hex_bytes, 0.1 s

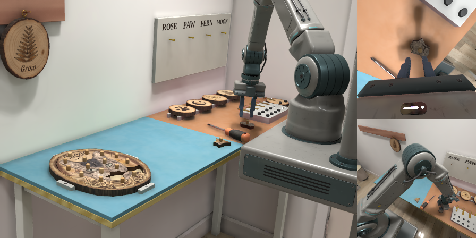R 286 494 1677, -1 100 -1, 100 1 -1, 28. Base. Camera 1331, 2 30 95, 100 -6 0

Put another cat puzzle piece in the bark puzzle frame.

82981D86C7F980688FBEF800800800
